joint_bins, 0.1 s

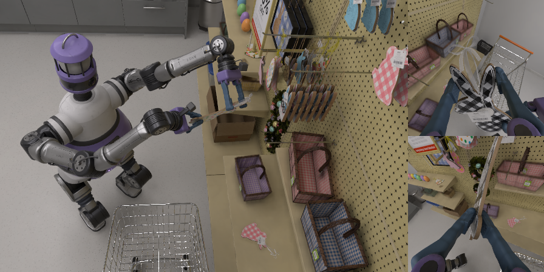R joints 110 -7 -49 46 -84 76 13, 540 163 1313, 18 82 -54, 79 -45 -42, 3. L joints 136 -14 93 42 112 94 -14, 639 243 1412, 72 -41 -56, -15 -88 45, 65. Torso joints 157. Camera 1007 -469 2306, -33 48 -81, 76 65 8

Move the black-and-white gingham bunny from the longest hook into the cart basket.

128 128 128 128 128 128 128 0 128 129 128 127 128 128 129 234 128
